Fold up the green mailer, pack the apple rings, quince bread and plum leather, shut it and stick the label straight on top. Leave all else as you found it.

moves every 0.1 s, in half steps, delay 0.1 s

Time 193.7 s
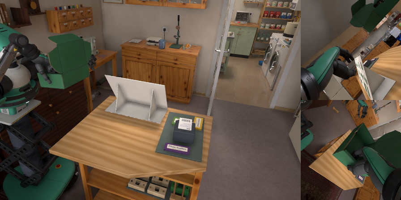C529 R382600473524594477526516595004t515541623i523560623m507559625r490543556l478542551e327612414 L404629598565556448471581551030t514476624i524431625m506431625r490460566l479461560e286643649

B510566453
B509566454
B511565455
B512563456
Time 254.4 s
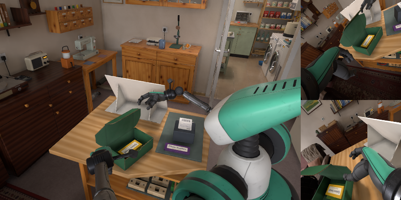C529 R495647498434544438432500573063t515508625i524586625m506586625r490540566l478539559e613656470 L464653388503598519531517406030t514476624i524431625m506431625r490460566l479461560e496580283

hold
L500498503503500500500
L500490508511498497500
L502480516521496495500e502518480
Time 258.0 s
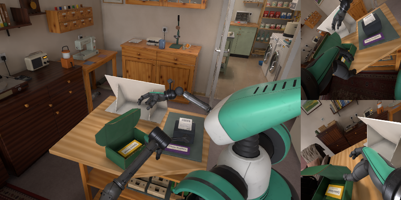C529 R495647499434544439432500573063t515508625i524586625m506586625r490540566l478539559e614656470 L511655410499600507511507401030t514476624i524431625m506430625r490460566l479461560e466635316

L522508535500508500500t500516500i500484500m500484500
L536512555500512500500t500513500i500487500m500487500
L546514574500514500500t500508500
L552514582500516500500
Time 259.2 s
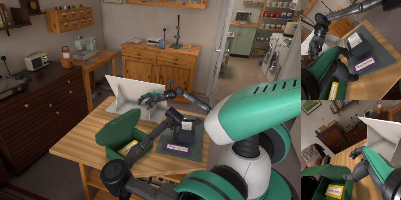C529 R495647499434544439432500573063t515508625i524586625m506586625r490540566l478539559e614656470 L539662453501600505480506402068t515495624i524412625m506412625r490460566l479461560e478638362

L515568522
L504554507
L500532500
L499516499
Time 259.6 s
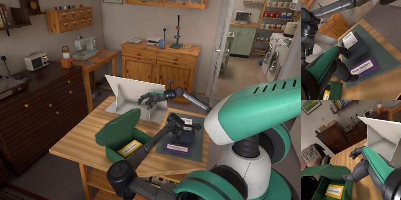C529 R495647498434544439432500573063t515508625i524586625m506586625r490540566l478539559e614656470 L542674457502600506477506403068t515495624i524412625m506412625r490460566l479461560e482644366

L500506500
hold
hold
L501508499
L503516497
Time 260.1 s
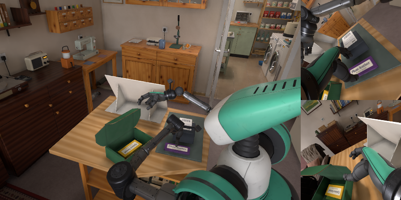C529 R495647499434544439432500573063t515508625i524586625m506586625r490540566l478539559e614656470 L542675457502600507477507403068t515495624i524412625m506412625r490460566l479461560e482645366

L505530494
L507540493e500508494
L505544494
L503542497
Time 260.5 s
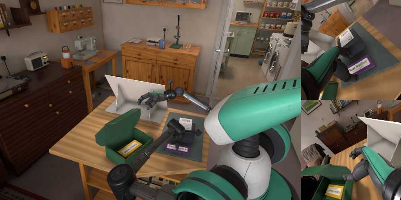C529 R495647499434544439432500573063t515508625i524586625m506586625r490540566l478539559e614656470 L543681456502600507477507403068t515495624i524412625m506412625r490460566l479461560e482647365

L501540499
L501536499
L500526500
L500516500
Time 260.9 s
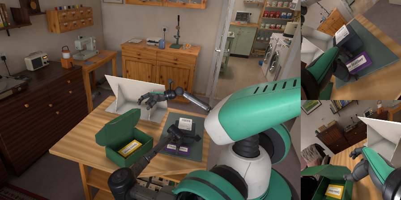C529 R495647499434544439432500573063t515508625i524586625m506586625r490540566l478539559e614656470 L543688456501600507477507403068t515495624i524412625m506412625r490460566l479461560e483650363

L500508500
hold
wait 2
Lt500494500i500506500m500506500
Lt500488500i500512500m500511500
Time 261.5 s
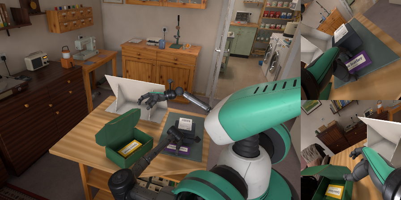C529 R495647499434544439432500573063t515508625i524586625m506586625r490540566l478539559e614656470 L543690456502600507477507403068t515495624i524412625m506412625r490460566l479461560e483651363

Lt500488500i500512500m500512500
Lt500494500i500506500m500507500
Lt500494500i499502500m500502499r500500499l500500499
Lt501485498i499505499m500504498r500500497l501500497
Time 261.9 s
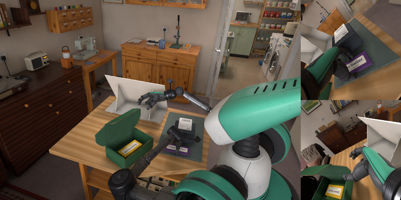C529 R495647499434544439432500573063t515508625i524586625m506586625r490540566l478539559e614656470 L543689456501600507477507403052t515488625i524421625m506421626r490460566l479461560e483651363

Lt501479497i499508499m500507498
Lm500508498r500500497l501499497
Lt501479497i499512499m500511498r500500497l501499497
Lr500500497
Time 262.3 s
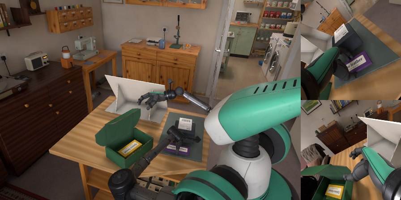C529 R495647499434544439432500573063t515508625i524586625m506586625r490540566l478539559e614656470 L543689456501600507477507403050t515485624i524421625m506420625r490460562l479461556e483651363

Lr500500497l500500498
Lt502479496r500500497l500500498
hold
L500500500i499511498r500499498l500499498
L500492500
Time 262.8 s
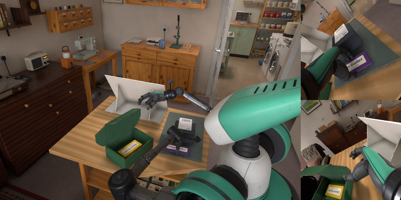C529 R495647499434544439432500573063t515508625i524586625m506586625r490540566l478539559e614656470 L543689456502600507477507403049t515485625i524421626m506421625r491460558l479460553e483651363

L500478500
L501466499t501480496i499510499m500511497r499499499l500499499
L501446499
L500428500
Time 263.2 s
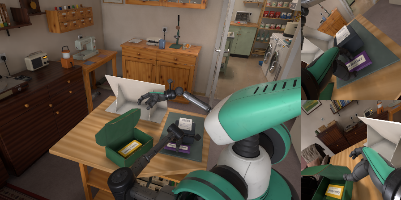C529 R495647499434544439432500573063t515508625i524586625m506586625r490540566l478539559e614656470 L543684456502600507477507403044t515482624i523424625m506422626r490459557l479459551e482648364

L500420500r500498499e493454516
L500422500e495454517
L501438499e498462514
L501458499
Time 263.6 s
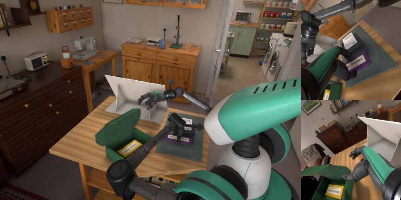C529 R495647498434544439432500573063t515508625i524586625m506586625r490540566l478539559e614656470 L543670456502600507477507403044t515483624i523425626m506422626r490457556l478458551e481642366

L500478500
hold
L500498500
hold
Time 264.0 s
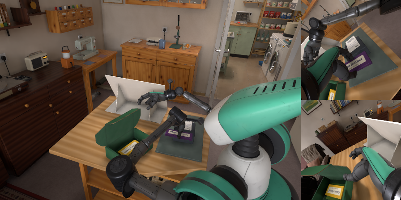C529 R495647499434544439432500573063t515508625i524586625m506586625r490540566l478539559e614656471 L543663456502600507477507403044t515483624i523425626m506422626r490457556l478458551e481639367

Lt503481496
L493502499500496500500
L481504496499490499500
L457504493499478499500
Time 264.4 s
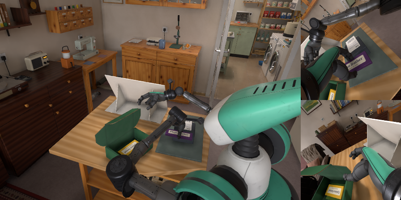C529 R495647499434544439432500573063t515508625i524586625m506586625r490540566l478539559e614656471 L542663456502600507478507403044t515483624i523424626m506422626r490457556l478458551e481639367

L432504488497462500500
L412502486497452500500
L403502486496446499500
L401504486496444499500
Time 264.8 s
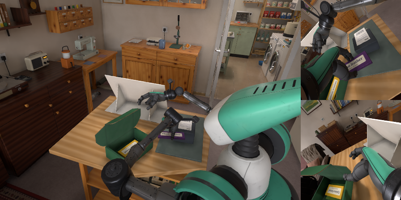C529 R495647499434544439432500573063t515508625i524586625m506586625r490540566l478539559e614656471 L530663454501600506501506400044t515483624i523424626m506422626r490457556l478458551e478639362

L399504485496444499500e482486472
L399502485497444500500
L399502485497444500500
L399504485496444499500
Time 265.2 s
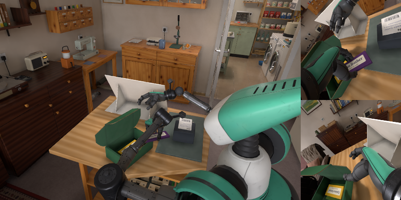C529 R495647499434544439432500573063t515508625i524586625m506586625r490540566l478539559e614656470 L509664451500600503540503408044t515483624i523424626m506422626r490457556l478458551e474637356

L399504485494444500500
L405512493496452502500
L417526507497464500500
L435536516497478500500e503500506
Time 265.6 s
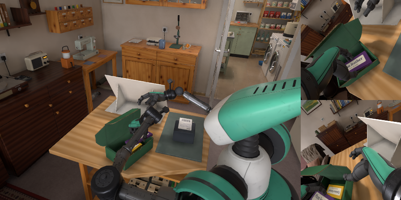C529 R495647499434544439432500573063t515508625i524586625m506586625r490540566l478539559e614656470 L489665448500600501571500430044t515483624i523424626m506422626r490457556l478458551e473637353

L460534517e503498506
L481522512501498501500
L495510506501500501500
hold
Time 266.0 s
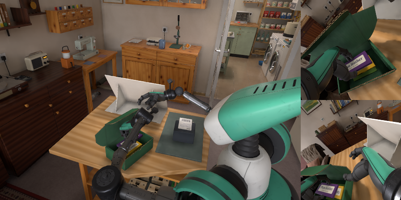C529 R495647499434544439432500573063t515508625i524586625m506586625r490540566l478539559e614656470 L479671451501600500578499437044t515483624i523424626m506422626r490457556l478458551e473638354

hold
hold
L501512499
L501522499
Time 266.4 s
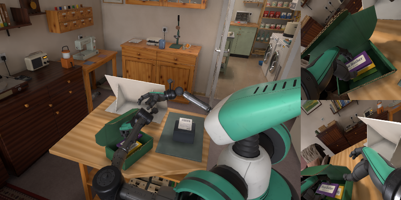C529 R495647499434544439432500573063t515508625i524586625m506586625r490540566l478539559e614656470 L479671451500600500578500437044t515483624i523424626m506422626r490457556l478458551e473638354

L501540499
L500552500
L500550500
L500536500
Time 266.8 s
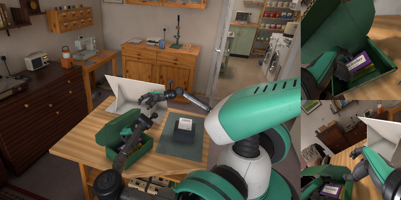C529 R495647499434544439432500573063t515508625i524586625m506586625r490540566l478539559e614656470 L479679451500600500578500437044t515483624i523424626m506422626r490457556l478458551e474641354

L500522500
L501514499
hold
L500504500
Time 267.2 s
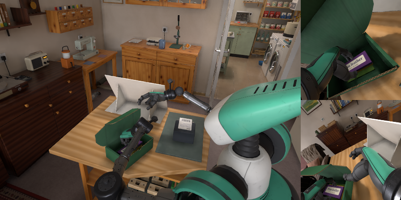C529 R495647498434544439432500573063t515508625i524586625m506586625r490540566l478539559e614656470 L479683451500600500578500437044t516483624i523424626m507422625r490457556l478458551e474644353

hold
hold
Lt502485498i500507499m499509498
Lt500495500i500502500m500503500
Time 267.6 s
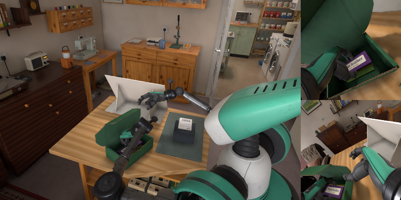C529 R495647499434544439432500573063t515508625i524586625m506586625r490540566l478539559e614656470 L479683451500600500578500437044t516483624i523425626m507422625r490457556l478458551e474644353

Lt500501500i500499500m500499500
Li500498500m500498500
Lt500502500i500498500m500498500
Lt500502500i500497500m500497500
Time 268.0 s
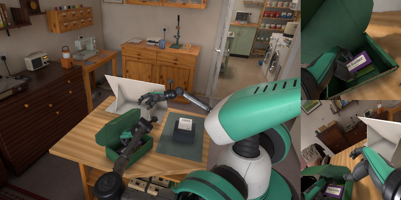C529 R495647498434544439432500573063t515508625i524586625m506586625r490540566l478539559e614656470 L479683451500600500578500437047t516484624i523423626m506421625r490457556l478458551e474644353

Lt500505500i500492500m500493500r500501501l500501501
Lt499505500i500491500m500493500r500501502l501503503
Li500492500m500497500r500502506l500502505
Lm500501500r500501504
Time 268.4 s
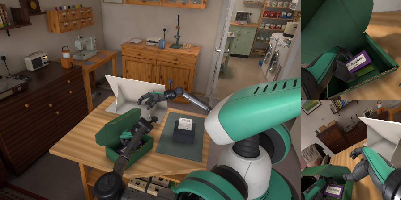C529 R495647499434544439432500573063t515508625i524586625m506586625r490540566l478539559e614656470 L479683451500600500578500437059t516489624i523415626m506414625r490458558l479461553e474644353

Li500501500l500500502
Li500502500r500502503l501500502
Lm500501500r500502503
Li500501500r500501503
Ll500500502
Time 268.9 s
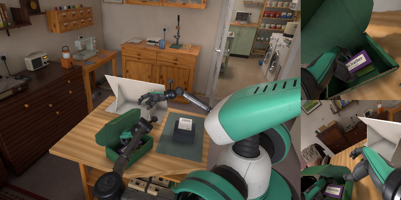C529 R495647499434544439432500573063t515508625i524586625m506586625r490540566l478539559e614656470 L479683451500600500578500437060t515490624i523415626m506416625r490461563l479461557e474644353

L500500500r500499501
L501490499r500499501l500500502
L503476497r500499501
L505452491e492472500
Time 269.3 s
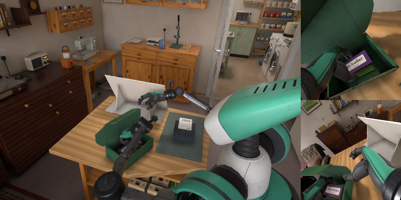C529 R495647499434544439432500573063t515508625i524586625m506586625r490540566l478539559e614656470 L479682451500600500578500437059t515490624i523416626m506416625r490460565l479461559e474643353

L508436483
L509432459503500497500
L502440433507502493500
L476452420514504485500
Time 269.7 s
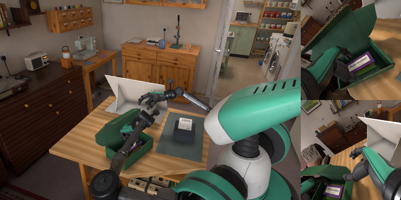C529 R495647499434544439432500573063t515508625i524586625m506586625r490540566l478539559e614656470 L481669446501600502578500437059t515490624i523416626m506416625r490460566l479461560e472639351

L451466418522506477500
L432478420527508471500e483504355
L428482422532510469500e497498352
L427482423532510469500e510494358
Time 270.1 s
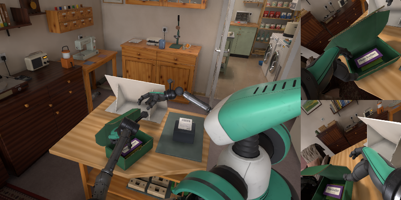C529 R495647498434544439432500573063t515508625i524586625m506586625r490540566l478539559e614656470 L471662430517597518575499434059t515490624i523416626m506416625r490460566l479461560e467639327

L427482426533510468500e521490372
L421480432534506466500
L419478443538502465500
L419476479543490466500
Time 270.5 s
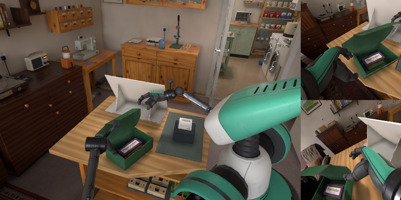C529 R495647498434544439432500573063t515508625i524586625m506586625r490540566l478539559e614656470 L457657416539584538570499429059t515490624i523416626m506416625r490460566l479461560e470638301

L421472514544478465500
L431472539541472465500
L439476544539470468500
L454482537530476476500
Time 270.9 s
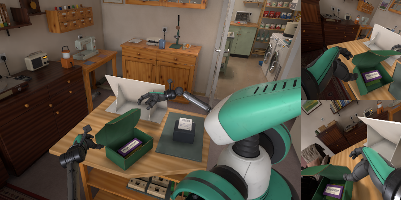C529 R495647499434544439432500573063t515508625i524586625m506586625r490540566l478539559e614656470 L440649422548554569582501442059t515490624i523416626m506416625r490460566l479461560e472641298

L472490524519484485500
L489496512510492493500
hold
hold
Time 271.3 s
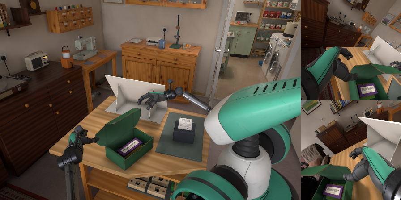C529 R495647498434544439432500573063t515508625i524586625m506586625r490540566l478539559e614656470 L436647425547543577586500448059t515490624i523416626m506416625r490460566l479461560e472643300

hold
R498504496t500505500i500494500m500494500 L502504504t500494500i500505500m500506500
R494506492t500511500i500488500m500489500 L505506510t500489500i500510500m500511500
R487512485t500511500i500488500m500488500 L510510518t500488500i500511500m500512500
R481516479t500510500i500488500m500488500 L513514524t500490500i500511500m500505500e495498514
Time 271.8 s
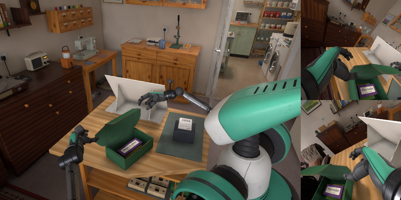C529 R495648498434544439432500573053t515512625i524580625m506580626r490540566l478539559e614656470 L437647426547543577586500448049t515485624i523421626m506422625r490460566l479461560e472644301

R478518474t500509500i500495500m500495500 L517518529t500497500i500506500m500505500
R478518474t500503500i500496500m500496500 L515516531t500497500i500504500m500504500
R479518475t500504500 L517518529t500498499i500503499m500503499
R479518478t500505499i500496500m500496499r500500499l501500500 L515516528t501489497i500507498m500505498r500500498l500500498
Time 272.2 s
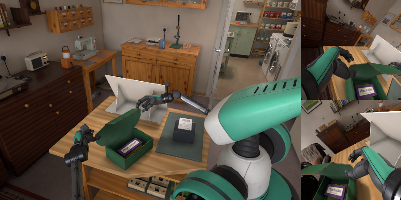C529 R490651493434544439432500573032t515523625i524570625m506570626r490540566l478539559e612658469 L440650432547544577586500448031t515477624i523431626m506430625r490460566l479461560e471645304

R484514482t500502500i500499500m500499500r499500500 L513512521t500499500i500501500m500501500r499500500l501500500
R491510489 L507508512t500494499i500503499m500504499r500500499l500500499
R497504494 Lt499504502i500496501m500498501r500500501l500500501
Lr500500501
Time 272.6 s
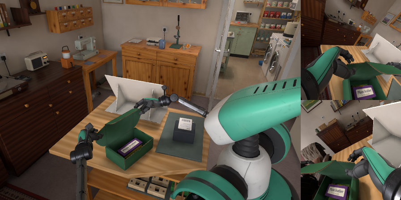C529 R487653490434544439432500573027t515526625i524567625m506568625r490540566l479539559e610659469 L442652436547544577586500448022t515471623i523435625m506434624r490460565l479461559e471646307

L500502500
Lt500502500
Rt500503500i500497500m500497500 Lt500496500i500503500m500503500
Rt500506500i500495500m500495500 Lt500493500i500505500m500505500
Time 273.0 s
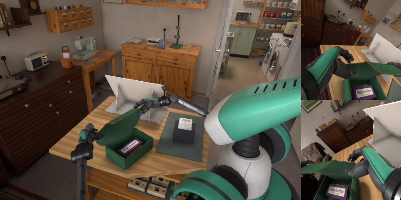C529 R487653489434544439432500573027t515525625i524568625m506568625r490540566l479539559e610659469 L442653436547544577586500448027t515474625i523432625m506432625r490460566l478461560e471646308

Ri500495500m500495500 Lt500494500i500505500m500505500
Rt500505500i500495500m500494500 Lt500494500i500505500m500505500
Rt500505500i500495500m500494500 Lt500495500i500505500m500505500
Rt500505500i500495500m500494500 Lt500495500i500505500m500505500
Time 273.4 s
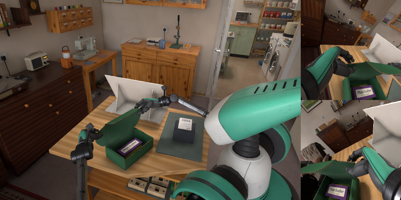C529 R487653489434544439432500573012t516533625i524561626m506560626r490540566l479539559e610659469 L442653436547544577586500448012t515466625i523439626m506439625r490460566l478461560e471646308

Rt499505500i500495500m500494500 Lt500495500i500506500m500505500
Rt499505500i500495500m500494500 Lt500495500i500506500m500505500
Rt500505500i500494500m500494500 Lt500498500i500506500m500505500
Rt500506500i500494500m500500499 Lt500500499i500506500m500505500
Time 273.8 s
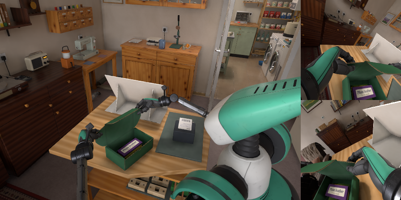C529 R487653489434544439432500573001t515538625i524554626m506554626r490540566l479539559e610659469 L442653436547544577586500448001t515462625i524446626m506445626r490460566l478461560e471646308

Rt501506498i499498499m500496498 Lt501493498i500503499m500502499
Rt502514494i498495497m499492496r500500497l500500498 Lt502483494i499505497m499504497r500500498l501500498
Rt503521490i497491495m499488494 Lt503475490i498508495m499507495r500500497
Rt503522490i498490495m499488493l501500497 Lt503475490i497510495m499509495r500500497l501500497
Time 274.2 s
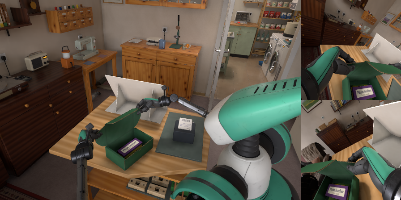C529 R487653489434544439432500573000t515540624i523553625m506553626r490540565l479540558e610659469 L442653436547544577586500448000t515460624i524447626m506446625r490460565l479461559e471646308

Rm499488494r500500497 Li497511495m499510495r500500497
Rm498488494l501501498 Lt502478491r500500497l501500497
Rr500500497l500500498 Lr500500497
Rr500500497l500500498 Lr500500497l500500498
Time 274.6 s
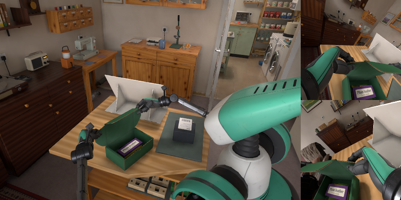C529 R487653489434544439432500573000t515540624i524553625m507553625r490540561l479540555e610659469 L442653436547544577586500448000t515458624i524446626m505445625r490460561l479461555e471646308

Lr500499497l500500498
Rr500501497l500501498
R503500500500504500500 L500502497500494500500i497512494m500511494r500499498l500499498
R504502498500512500500 L503502497500488500500
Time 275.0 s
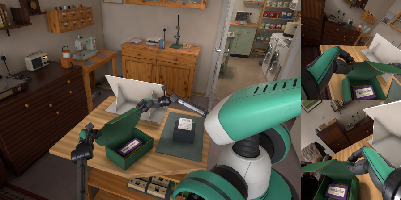C529 R487653489434544439432500573000t515540624i524553625m507553625r490540558l478541553e610659469 L442653436546544577586500449000t515458624i524447626m505445625r490459558l479461553e471646308

R507502496500522500500r500501499l500501498 L508502494500480500500
R510502493500530500500e536494506 L512502493500472500500i496512495r499499499l500499499
R511502488500536500500 L514502491500464500500
R511502486500538500500m498487493r500501499 L515502492500462500500e507518498
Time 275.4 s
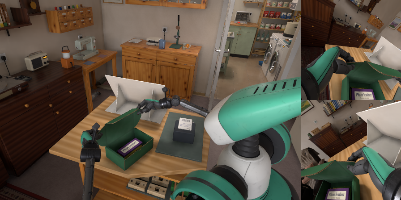C529 R488653488425544451445500584000t515541624i524553625m507554626r490541557l478542551e615659469 L444653436533544583593500463000t515458624i524447625m506445625r490458557l478459551e471646305

R511502483500538500500 L517502494500460500500t503479491r500498499l500499499e507524507
R508502480500538500500 L520502494501460499500e508528515
R508502474500540500500 L524504495501460499500
R508502471499540501500i497491497m496485492r500501500 L528502499501460499500
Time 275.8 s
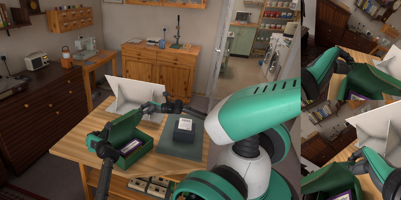C529 R490654486415544473470500595000t515541624i524552625m509555626r490542556l478542551e618663466 L446653434509544589600500490000t514458624i523447625m507444626r490457556l478458550e473651305

R505502466499538501500 L533502503500460500500m499514493
R499502460500538500500t504519492m495483491 L538502509500462500500
R491504454500534500500 L543502516501468499500
R484504452499526501500 L545502523501474499500t504482492i497514494
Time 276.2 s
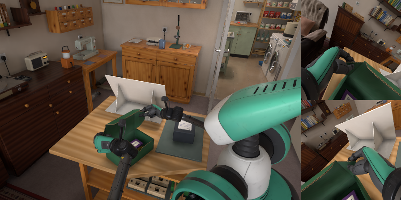C529 R491653482410544498498499600000t514542623i524554626m508554626r490543556l478542551e613671461 L451653434483544588598500519000t514457624i523445626m508444625r490457556l478458550e475659314

R477504457499516499500e447510483 L536502529500484500500e506514566
R473504464499508499500t503521491i497489495m498487493e456502492 L531502532500492500500t503479492m498510495e503506552
R474506470 L525504529
R476508472t502522491m499488494 L524504528t501477490i498514494
